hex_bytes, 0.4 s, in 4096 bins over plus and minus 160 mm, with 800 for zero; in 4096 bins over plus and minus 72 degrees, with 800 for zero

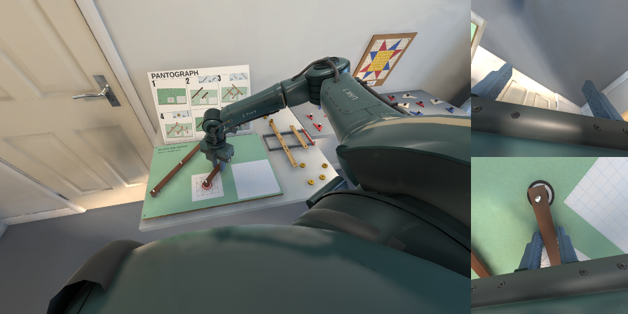R -64 499 391, 0 100 0, 88 0 -48, 24. L -531 204 24, 0 100 0, -82 0 -57, 110. Base. Head -35 49. Camera 533, 0 75 66, 100 0 0

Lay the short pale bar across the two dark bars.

8007FD7AA800800800ACD800800800800800800000800800800800800
